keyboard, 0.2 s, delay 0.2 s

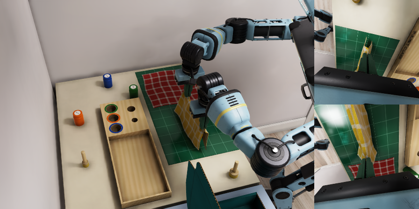R 135 940 1050, -1 100 -1, -97 -1 -26, 2. L 183 935 863, 0 100 1, -97 0 -25, 2. Base. Camera 1066, 0 69 72, 100 -1 0

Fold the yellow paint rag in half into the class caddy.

R> d14 r10 w21 k1 e6 j4 x2 L> a4 r9 w18 k1 e6 j4 x2
